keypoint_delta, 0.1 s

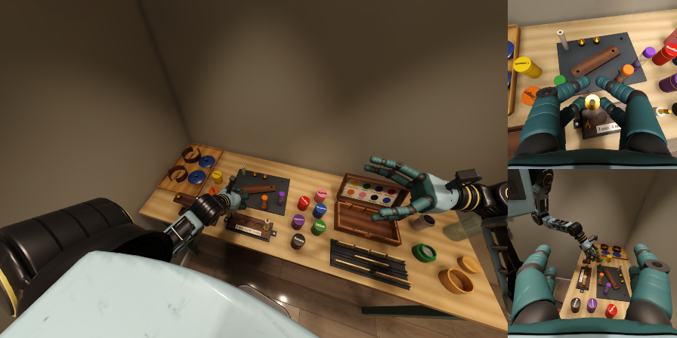R 284 338 218, -97 12 22, 20 -15 97, 112, tips 19 -66 131, 19 66 131, -19 66 131, -19 -66 131. L -57 597 350, 32 72 62, 89 0 -45, 6, tips 19 12 129, 19 -10 129, -19 -17 131, -19 17 131. Base. Camera 748, 0 78 63, 100 0 0

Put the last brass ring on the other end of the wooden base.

R500500500500500500501500500 L484495483497501501505501498t500500500i500500500m500507497r500493497
